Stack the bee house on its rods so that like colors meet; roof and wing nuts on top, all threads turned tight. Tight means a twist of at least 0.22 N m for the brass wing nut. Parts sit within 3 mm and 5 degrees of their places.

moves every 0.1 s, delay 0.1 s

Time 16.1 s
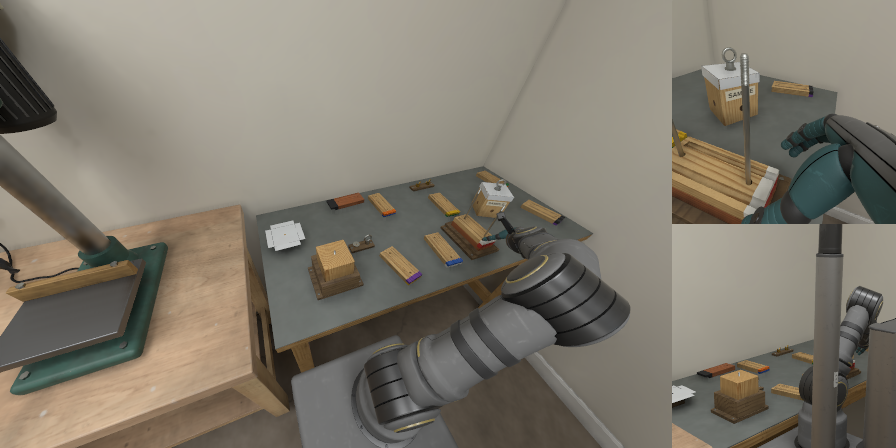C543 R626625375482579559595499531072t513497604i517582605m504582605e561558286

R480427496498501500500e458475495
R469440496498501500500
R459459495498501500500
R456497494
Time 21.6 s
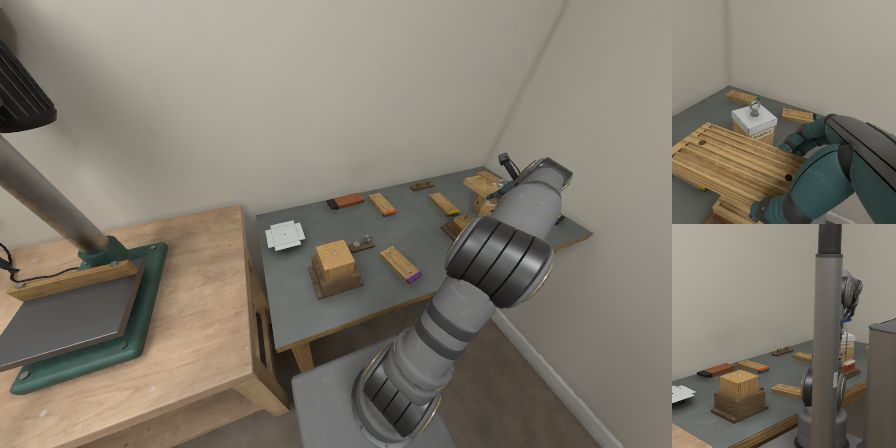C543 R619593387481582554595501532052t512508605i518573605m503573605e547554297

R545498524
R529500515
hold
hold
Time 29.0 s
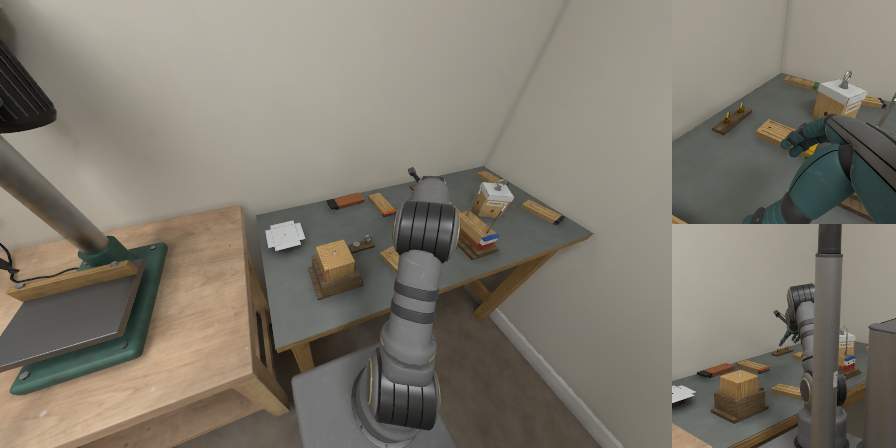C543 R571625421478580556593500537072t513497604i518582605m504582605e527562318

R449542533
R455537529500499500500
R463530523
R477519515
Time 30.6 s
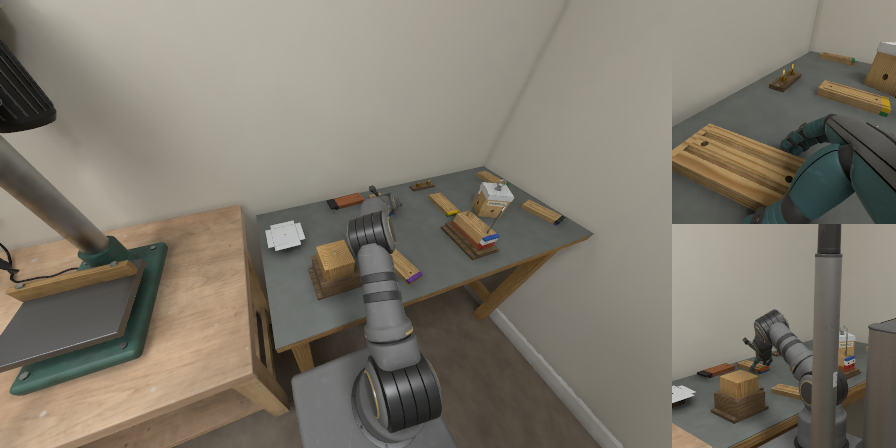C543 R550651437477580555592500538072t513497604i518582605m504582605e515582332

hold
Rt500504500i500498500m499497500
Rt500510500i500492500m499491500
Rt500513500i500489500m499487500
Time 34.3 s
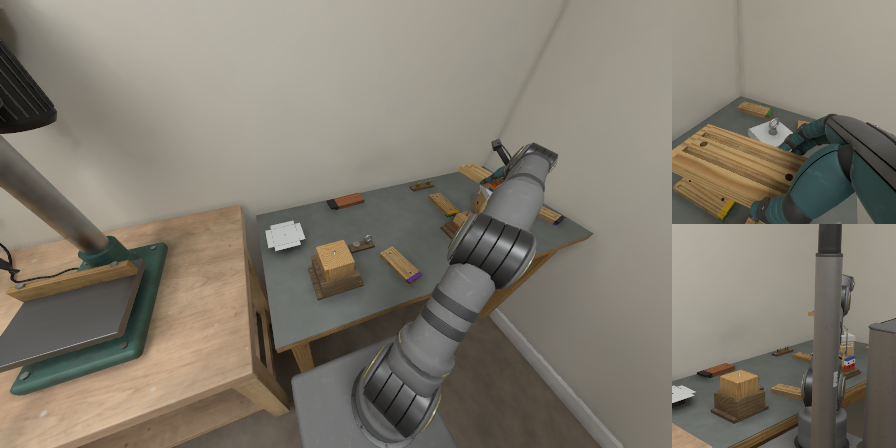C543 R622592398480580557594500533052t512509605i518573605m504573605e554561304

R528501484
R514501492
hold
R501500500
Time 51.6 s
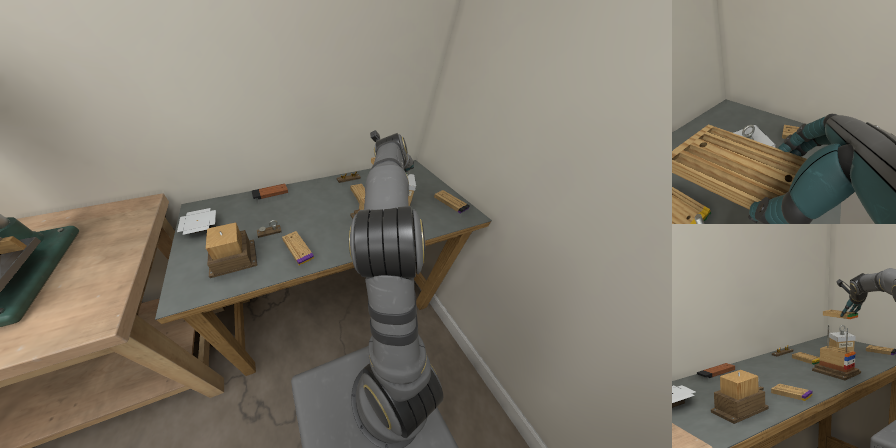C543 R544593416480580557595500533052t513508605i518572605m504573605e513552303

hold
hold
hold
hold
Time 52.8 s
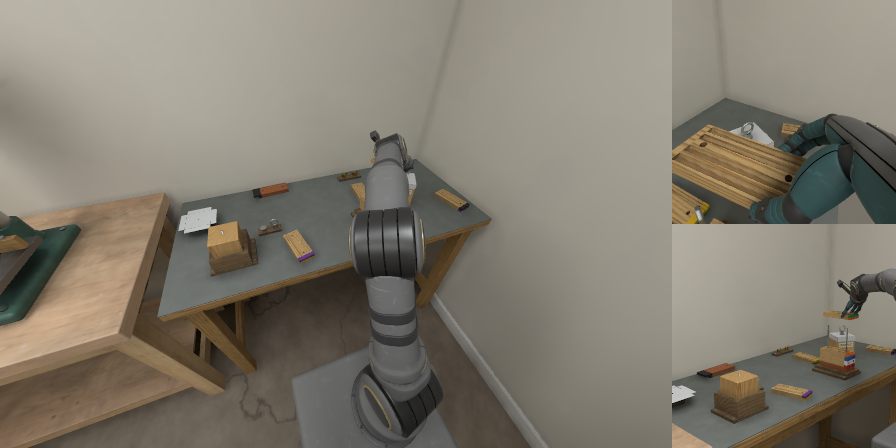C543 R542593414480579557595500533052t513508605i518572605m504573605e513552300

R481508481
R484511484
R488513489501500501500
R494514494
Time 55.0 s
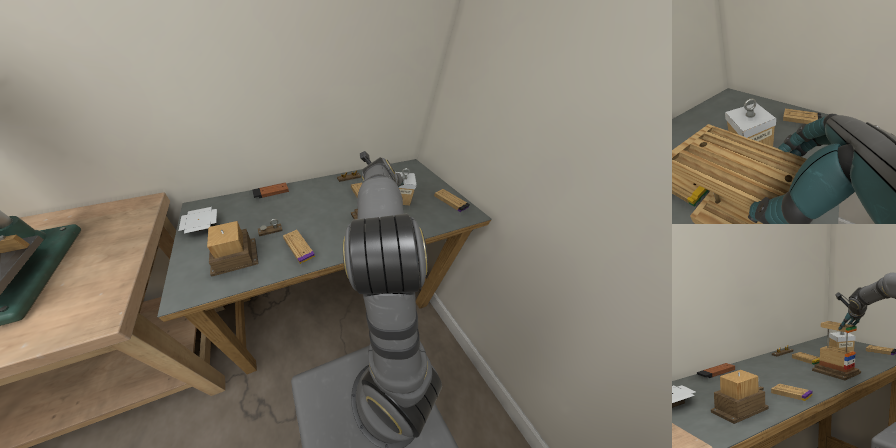C543 R537605409479578559594500533052t513508605i518572605m504573605e510550296

R500548500
R500550500
R501545500
R501535500
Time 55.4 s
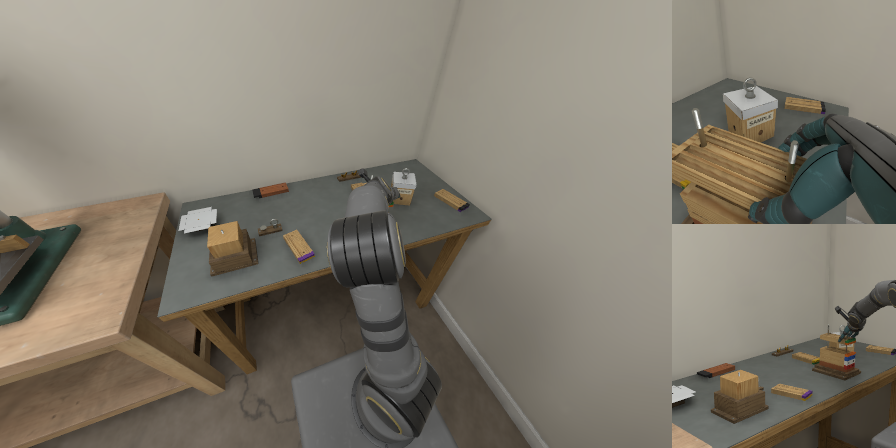C543 R536620409479578559595500533052t513508605i518572605m504573605e505554301

R501525500t502527495i500482498m500492499
R500514500t500509500i500494500m500497500
R500507500t500499500i500501500m500501500
Rt500499500i500501500m500501500
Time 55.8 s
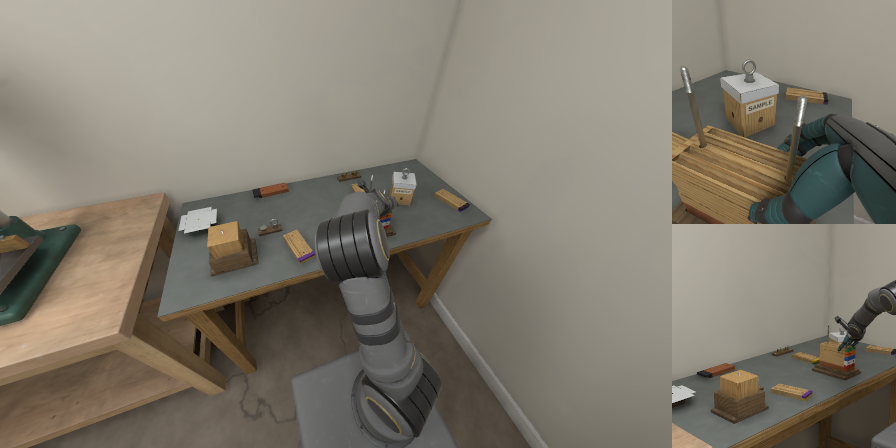C543 R537626409479578559595500533055t512505605i518573605m504574605e502556303

Rt500499500i500502500m500502500
Rt500499500i500502500m500502500
Rt500495499i500506500m500506500
Rt500490499i500510500m500511500
Rt500492500i500508500m500508500
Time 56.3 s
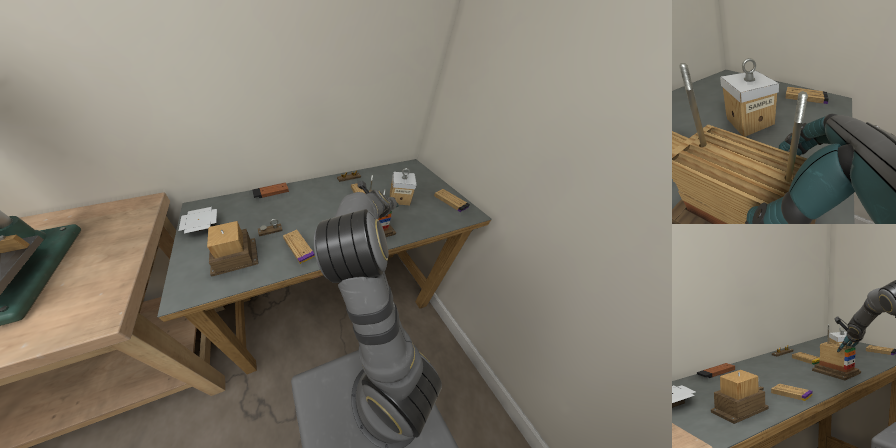C543 R536627409479578559595500533067t512501604i518580606m504580605e502556304

Ri500502500m500503500
Rt501500500i500498500m500498500
Rt500501500
Rt500501500
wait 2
R501491498
R502480496
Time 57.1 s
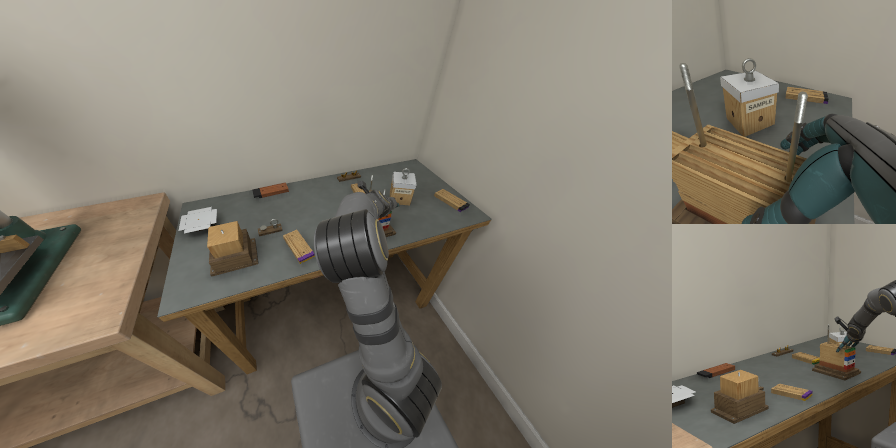C543 R537626409479578559595500533072t513497604i518582606m504582605e502556303

R503464494
R503453495
R502445496
R501443498
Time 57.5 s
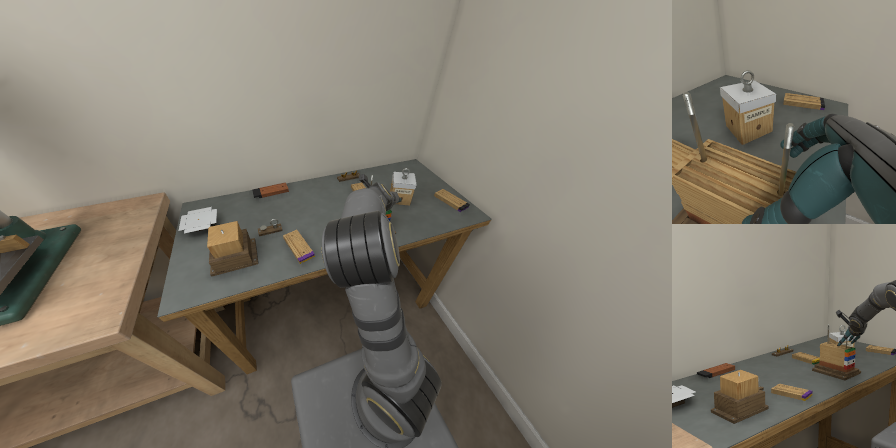C543 R537616407479578559595500533072t513497604i518582606m504582605e507551297

R500449499
R501458500
R500473501
hold
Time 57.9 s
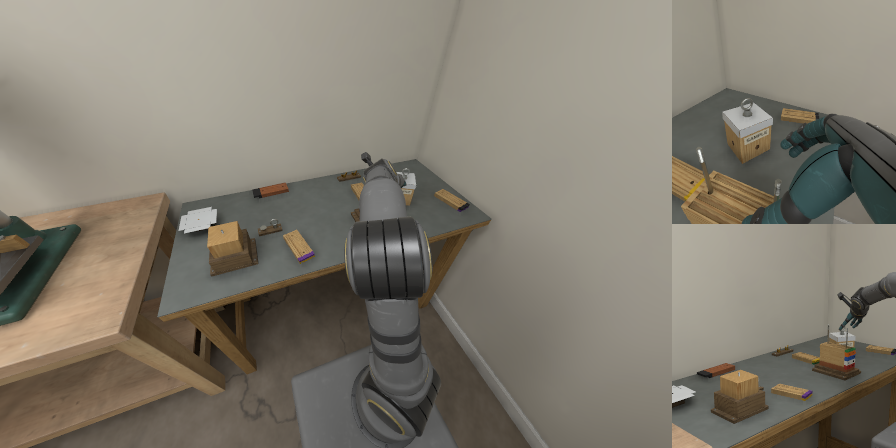C543 R537600407479578559595500533072t513497604i518582606m504582605e512549292

hold
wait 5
R501500501
hold
hold
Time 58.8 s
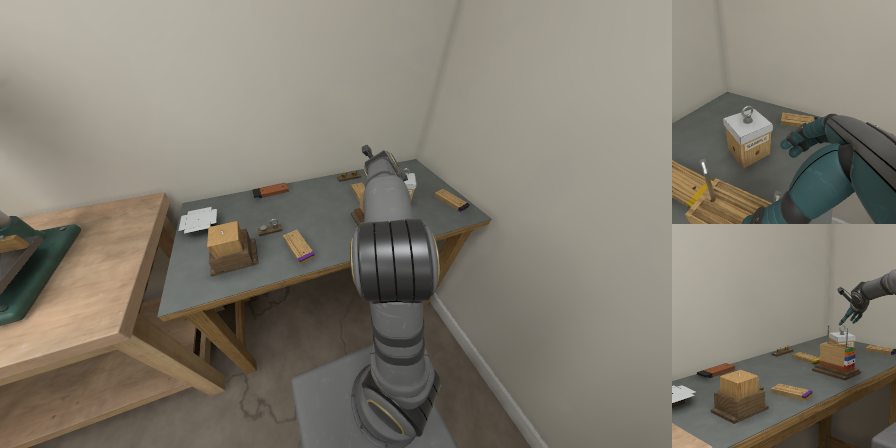C543 R537598407479578559595500533072t513497604i518582606m504582605e512549292

hold
hold
B506495500
B516487500
B528476500
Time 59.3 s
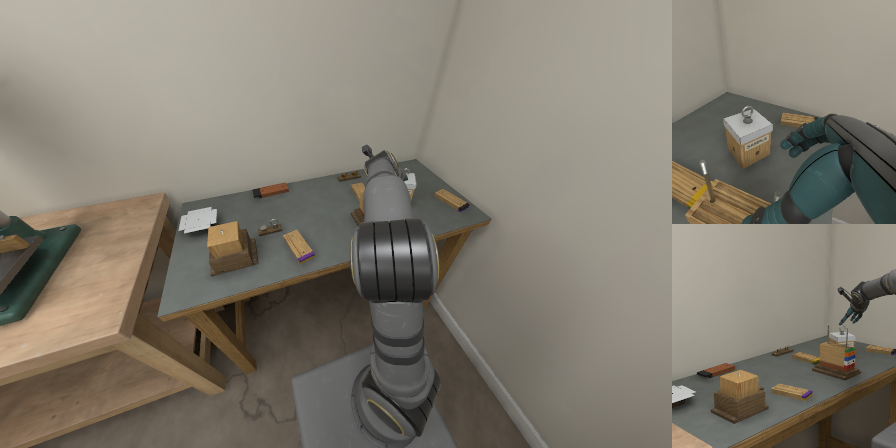C543 R537598407479578559595500533072t513497604i518582606m504582605e513549295

B538468500
B546463500
B549460499
B549459499
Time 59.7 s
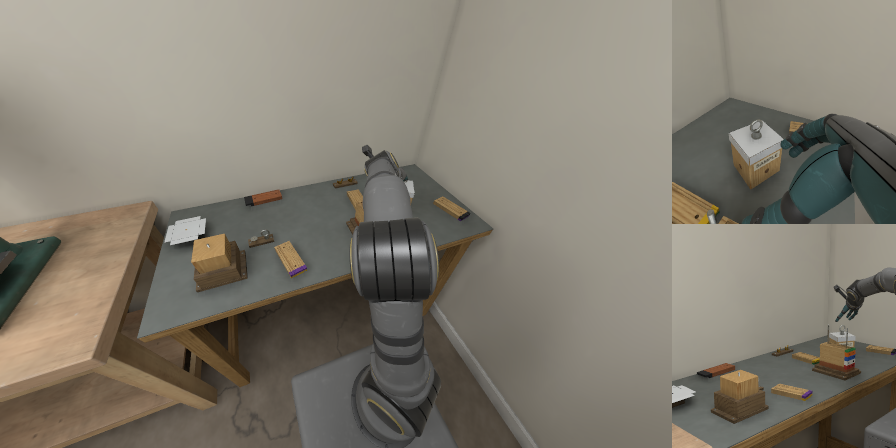C543 R537598407479578559595500533072t513497604i518582606m504582605e513549296

B546462499
B540467500
B531475500
B519484500
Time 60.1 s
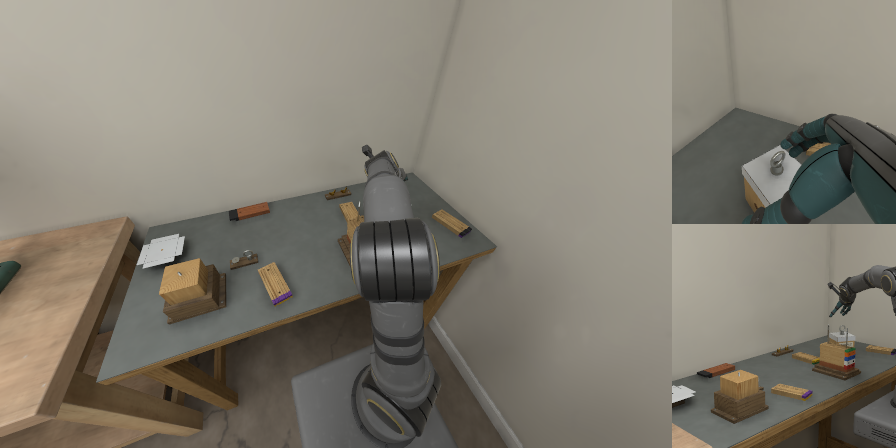C544 R537599407479578559595501533072t513497604i518582606m504582605e513549293

hold
hold
hold
hold
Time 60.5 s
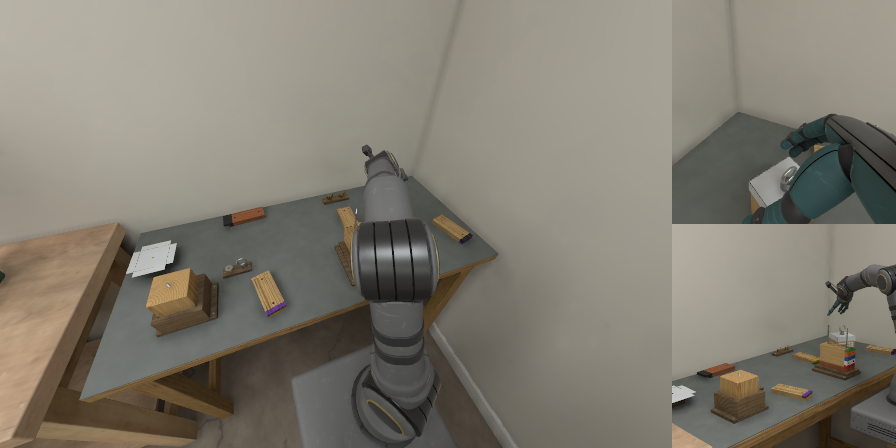C543 R537598407479578559595500533072t513497604i518582606m504582605e512549293

hold
R490504508498500500500
R480510515497501499500
R471524521495501498500
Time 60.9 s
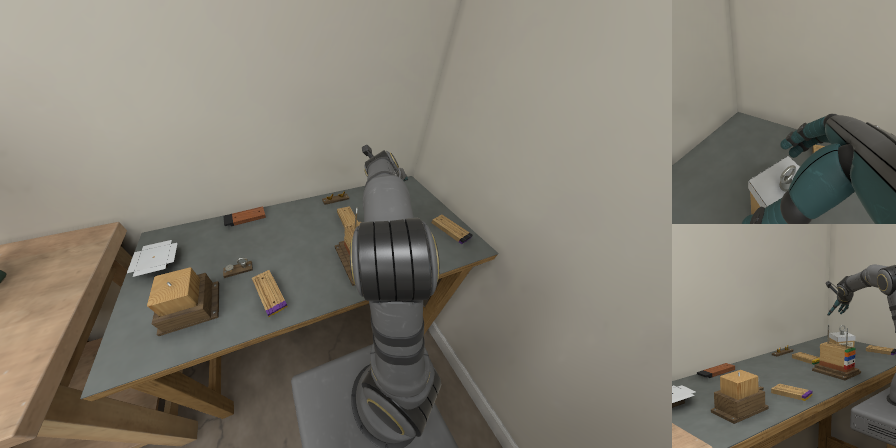C543 R536599408479578558595501533072t513497604i518582606m504582605e511550294

R468539524493502497500
R468551523492502497500
R467557524491502497500
R467560523491502497500
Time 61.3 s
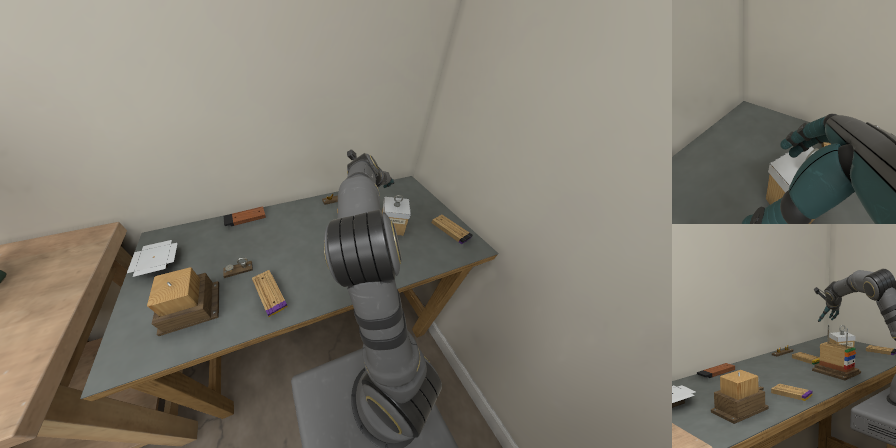C543 R527610415483583553595500531072t513497604i518582606m504582605e502557305

R467560523491502498500
R467560522491502498500
R469557521492502498500
R473550519493501498500
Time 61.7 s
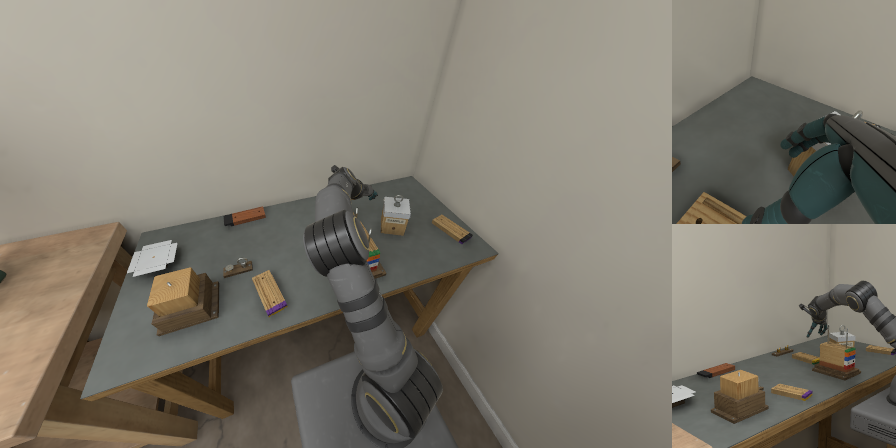C543 R516629422486588545596500528072t513497604i518582606m504582605e495570316

R479540515494501498500
R487525509
hold
hold
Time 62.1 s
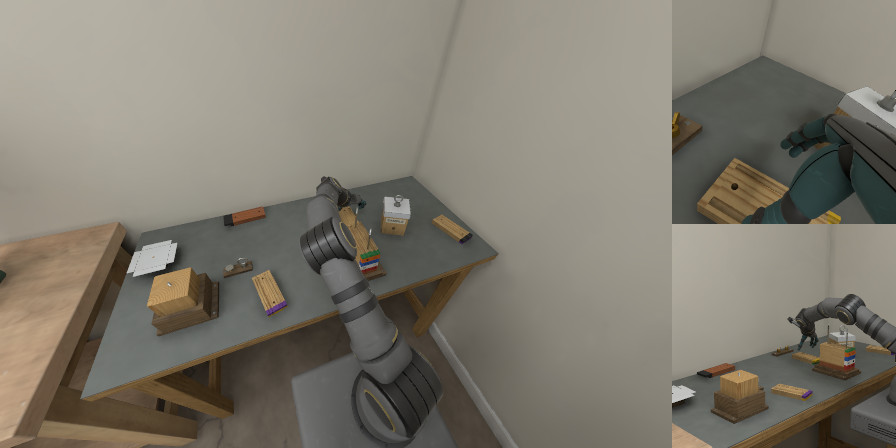C543 R510642426489591539596500527072t513497604i518582606m504582605e493579322

hold
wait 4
R501498500
hold
hold
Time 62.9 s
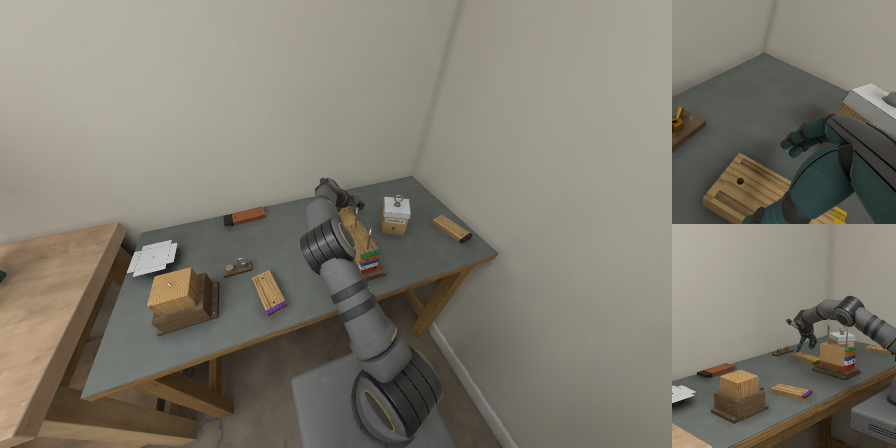C543 R510642426489591539596500527072t513497604i518582606m504582605e493579322

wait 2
R497507504500499500500
R494515507
R493522509500498500500
R494525508
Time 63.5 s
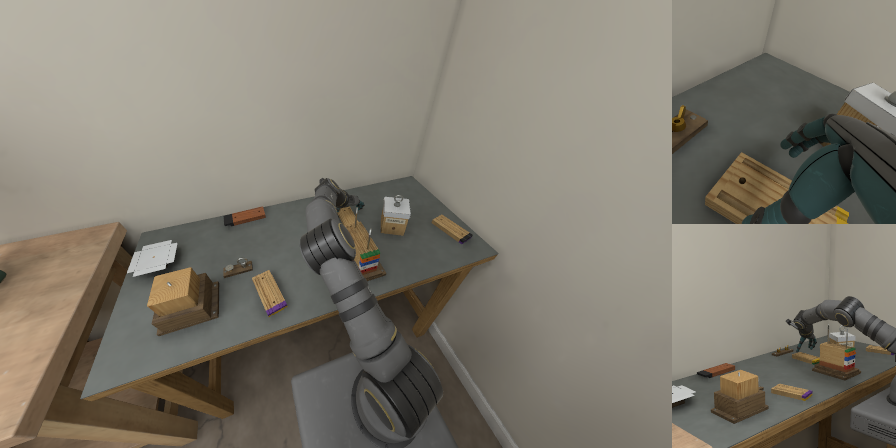C543 R509644427489591539596500528072t513497604i518582606m504582605e493581324

R497522505
R498517502
R500510500
hold
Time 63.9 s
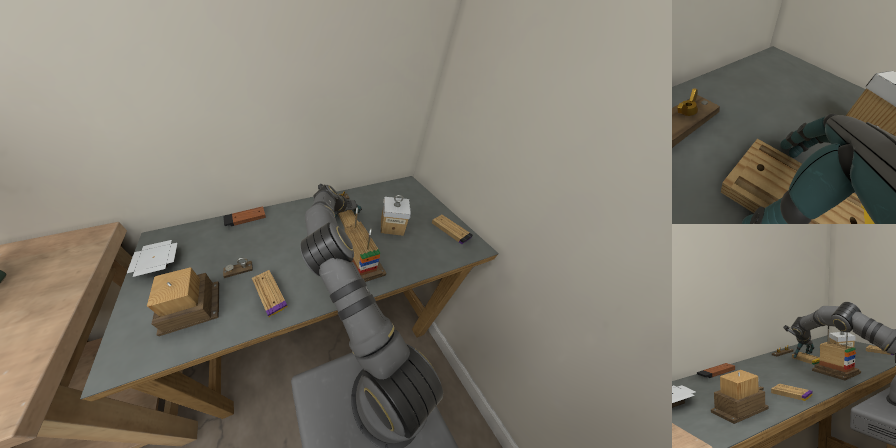C543 R507651429488591539596500529072t513497604i518582606m504582605e492585326

hold
Rt500503500i500498500m499497500
Rt500509500i500492500m499491500
Rt500513500i500489500m499488500
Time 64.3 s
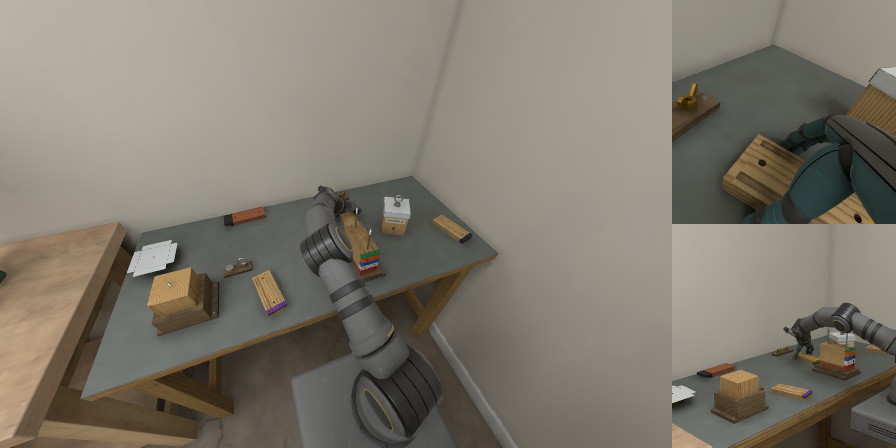C543 R508651429488591539596500529062t513502604i518577606m504578605e492585326

Rt500512500i500489500m500488500
Rt500501500i500501500m500499500
Rt501514500i500493500m500497500
R500501501t502528496i499484499m500493499
Rt503537491i499476496m500488498
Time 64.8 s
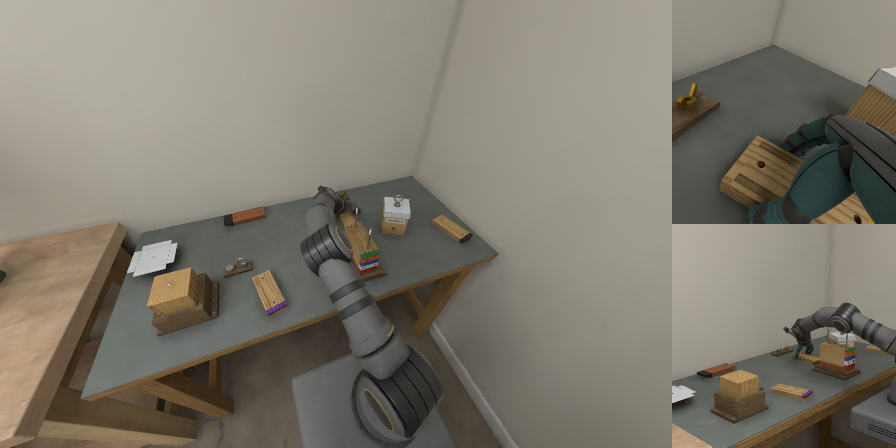C543 R507651429488591539596500529053t513508605i518573606m504574605e492585326

hold
Rt502536490i500474495m500485498
hold
hold
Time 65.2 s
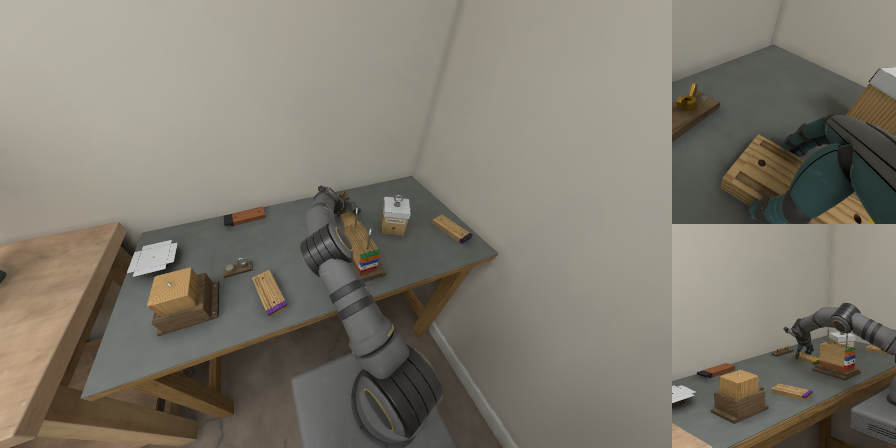C543 R508651429488591539596500529052t513508605i518572605m504573605e492585326

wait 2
R500491500
R499479499t502535491i499476496m500487498
R496464496
R492452492500499500500
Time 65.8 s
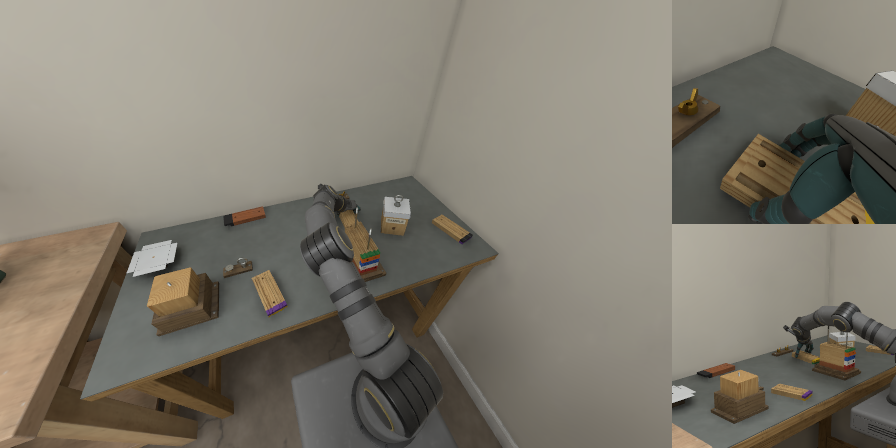C543 R507645428488591539596500529052t512508605i518572605m504573605e492583325

R488443488t503534492i499478497m500488498
R485438486t503533492
R484435484500499500500
R483435484
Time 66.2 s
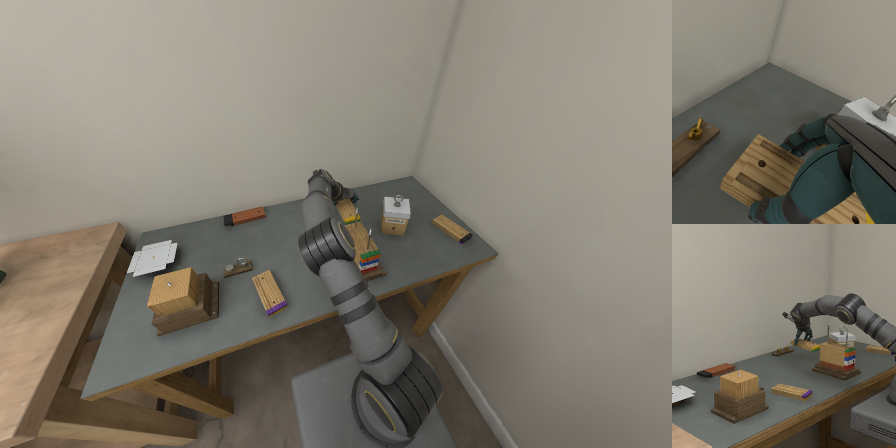C543 R503629425488591539595500530052t513508605i518572605m504573605e492574319

R483435483
R483435483
R483435483500499500500
R482436483
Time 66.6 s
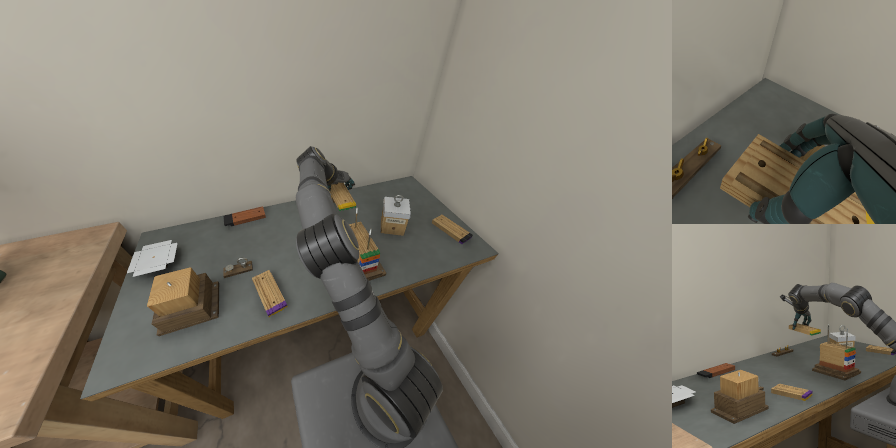C543 R497606419487591539595500531052t513508605i518572605m504573605e494568313

R478441479
R474450475499499500500
R472464474
R474479476500499500500
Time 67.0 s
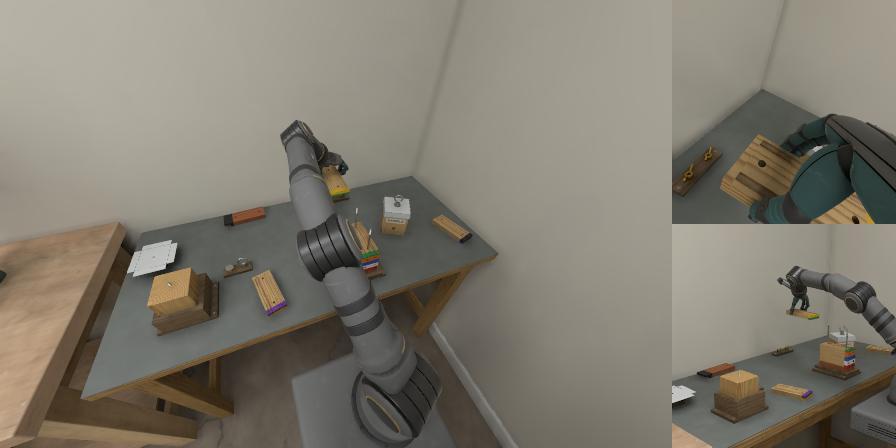C543 R490592412487591539595500532052t513508605i518572605m504573605e494564310

R482490483
hold
hold
hold
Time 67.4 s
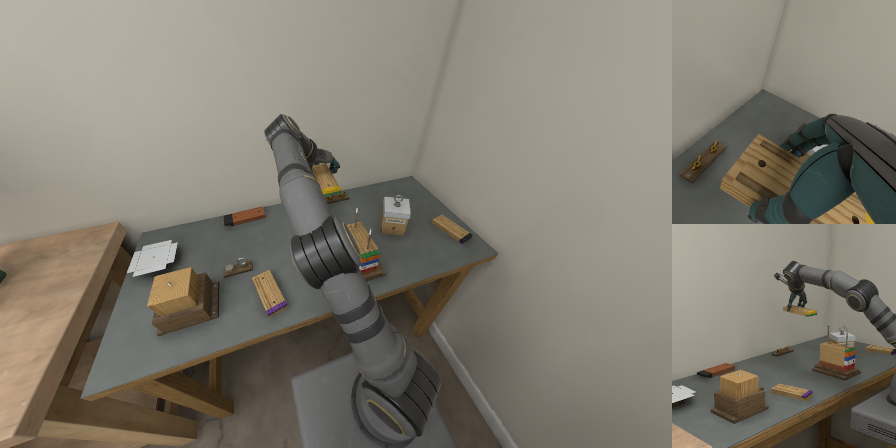C543 R485589408487591539595500532052t513508605i518572605m504573605e493563306

hold
hold
hold
R501501500
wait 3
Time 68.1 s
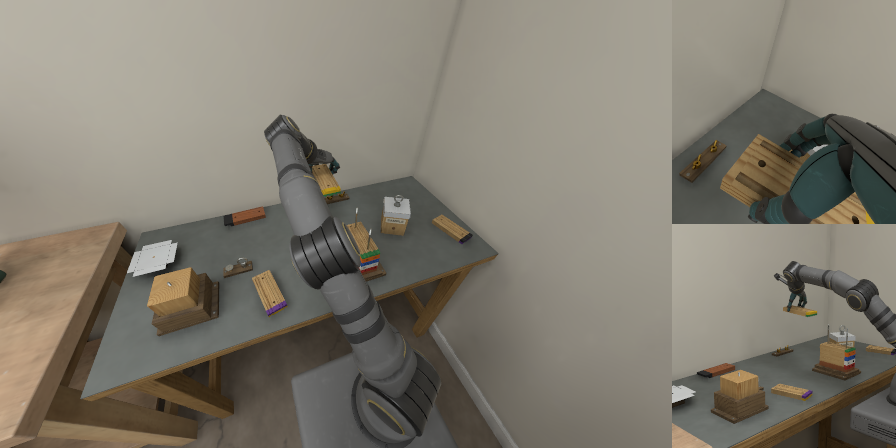C543 R485590408487591539595500532052t513508605i518572605m504573605e493563306

B499500500
B493496500
B482488500
B468479500
B457473500
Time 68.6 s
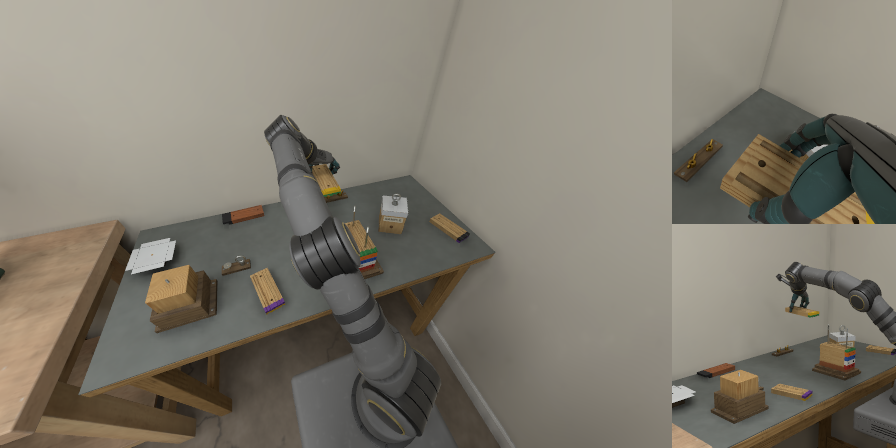C544 R485590408487591539595500532052t513508605i518572605m504573605e494562305

B450469500
B447467499
B448467499
B454470500
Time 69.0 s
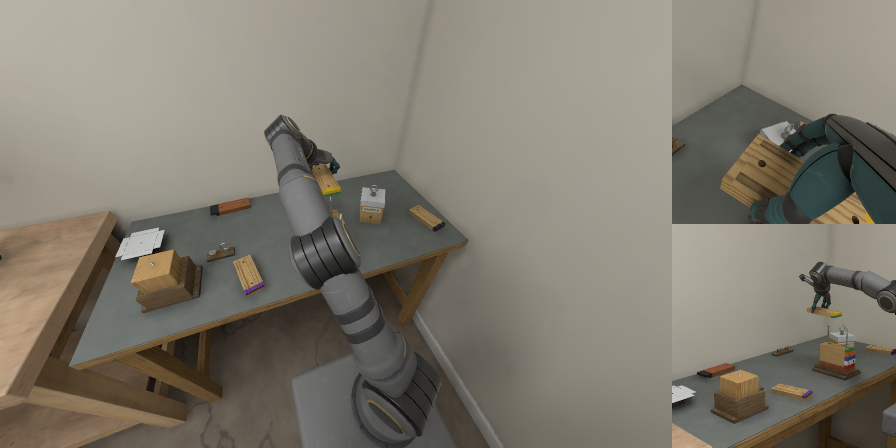C543 R485590408487591539595500532052t513508605i518572605m504573605e492563306

B463476500
B476484500
B489493500
hold
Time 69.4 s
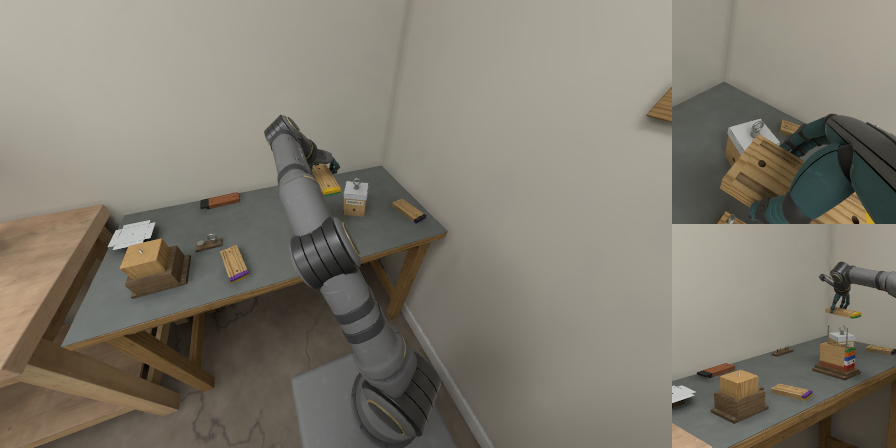C543 R485589408487591539595500532052t513508605i518572605m504573605e492563307

hold
hold
hold
hold
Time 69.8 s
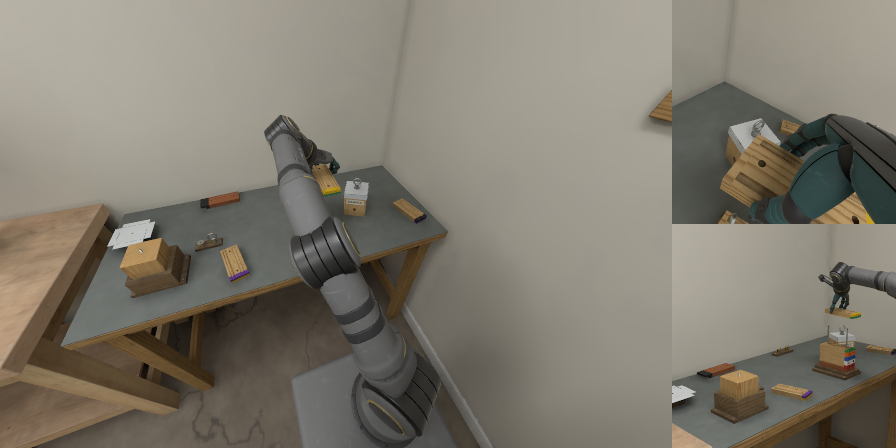C543 R485590408487591539595500532052t513508605i518572605m504573605e493563306

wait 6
R493507498498500499500
R485514496497501499500
R481520496496501498500
R483522496
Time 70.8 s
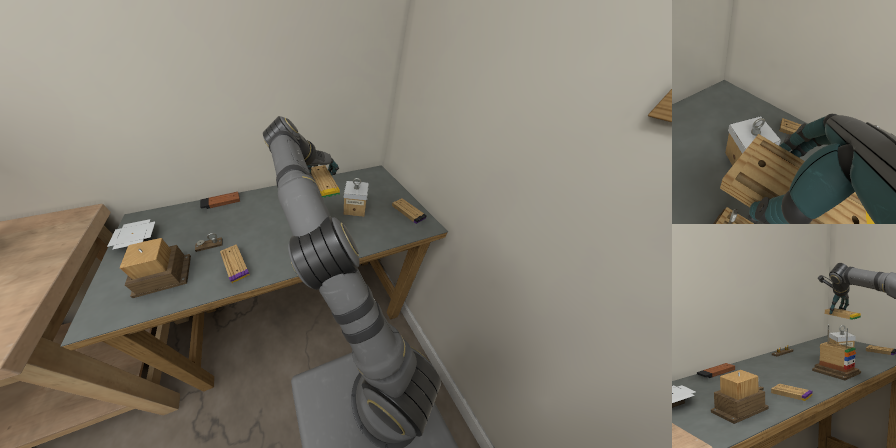C543 R482592407488592537595500532052t513508605i518572605m504573605e491564307

R490522498498500499500
R496521498
R499516500
R500511500
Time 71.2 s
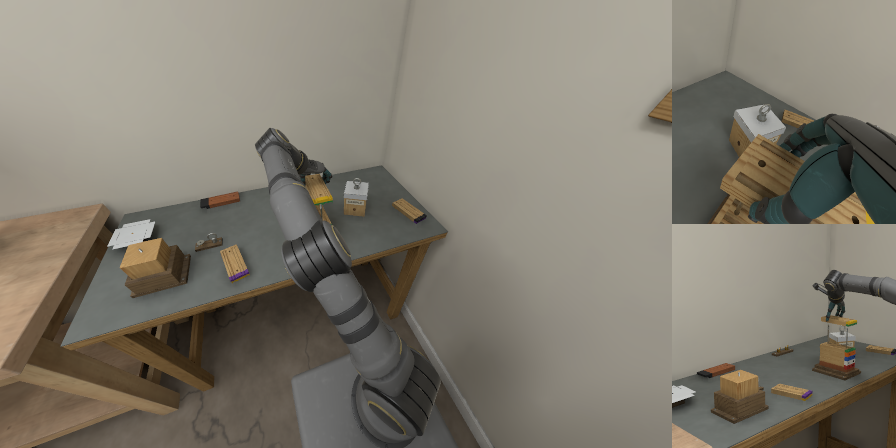C543 R479599406489593535595499531052t513508605i518572605m504573605e489565307

R500507500
R501505500
R501504500
R501504500
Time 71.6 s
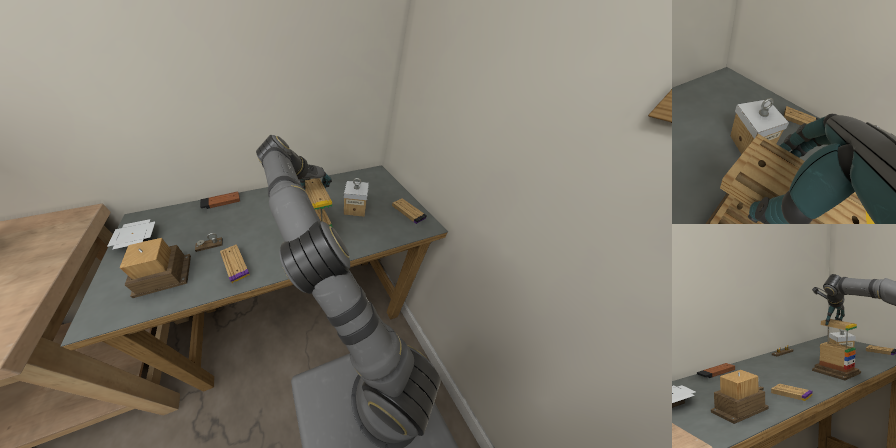C543 R479602406489593535595499532052t513508605i518572605m504573605e489565306

R501505500
R501505500
hold
hold
